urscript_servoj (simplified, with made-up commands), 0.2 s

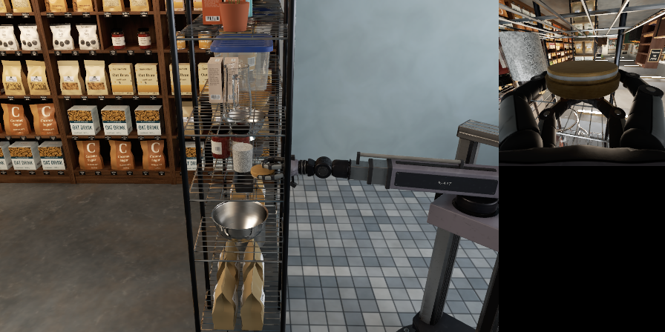R joints 56 48 51 0 -5 -89, 512 -683 95, 56 -83 -9, 83 56 0, 91, tips 18 -52 146, 18 55 146, -18 5 139, -18 -5 139. Torso joints 707. Camera 1639 455 867, -61 -66 -43, -73 68 -1
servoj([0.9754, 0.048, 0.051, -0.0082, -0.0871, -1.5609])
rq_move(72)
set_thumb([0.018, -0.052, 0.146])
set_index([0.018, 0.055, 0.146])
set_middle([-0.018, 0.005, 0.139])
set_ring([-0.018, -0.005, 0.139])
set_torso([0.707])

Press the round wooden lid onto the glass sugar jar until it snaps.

servoj([0.9754, 0.049, 0.051, -0.0069, -0.1045, -1.5622])
rq_move(101)
set_thumb([0.018, -0.007, 0.136])
set_index([0.018, -0.010, 0.126])
set_middle([-0.018, -0.021, 0.123])
set_ring([-0.018, 0.021, 0.123])
set_torso([0.734])
